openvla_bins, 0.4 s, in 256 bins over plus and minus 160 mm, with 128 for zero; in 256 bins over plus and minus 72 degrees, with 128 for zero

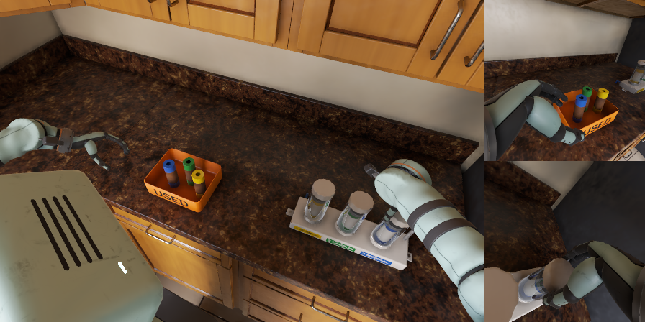R 385 128 683, -1 64 77, 97 -18 17, 63, tips 12 2 105, 18 77 105, 3 77 105. L -349 -8 787, 65 71 27, -50 67 -55, 56, tips 13 -5 104, 18 -74 105, 3 -73 105. Base. Camera 777, 1 -64 -77

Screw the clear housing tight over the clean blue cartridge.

126 129 128 129 74 63 200 129 128 128 128 128 128 128 128 128 128 128 128 128 128 128 177 128 128 128 128 128 128 128 128 128 128 128 128
